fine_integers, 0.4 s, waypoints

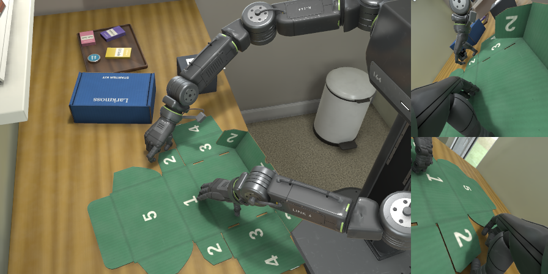R 698 -176 1, 12 7 -99, 84 53 13, 28, tips 9 11 90, 13 67 91, 5 36 62, -8 34 56, -18 33 50. L 592 36 13, 3 -2 -100, -54 84 -3, 81, tips 12 10 103, 18 -89 104, 3 -90 105, -11 -90 102, -24 -88 86. Base. Camera 857 609 958, -24 -63 -74, -94 34 1
69783,-17568,98,14802,26870,1781,2821,902,1108,9047,1310,6737,9137,526,3641,6240,-824,3367,5554,-1787,3262,5002,59157,3625,1299,-8725,29971,-418,8060,1241,980,10281,1798,-8936,10415,315,-8974,10541,-1054,-9011,10210,-2365,-8789,8573,0,0,0

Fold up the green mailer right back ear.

69986,-17004,1298,14671,26977,2002,2852,1568,1113,9043,1307,6739,9132,527,3642,6250,-829,3370,5473,-1804,3263,4954,58950,3680,96,-8629,30190,22,7163,1339,590,10379,1793,-8933,10422,551,-7673,10719,-1054,-9011,10210,-2365,-8789,8573,-3,9,7
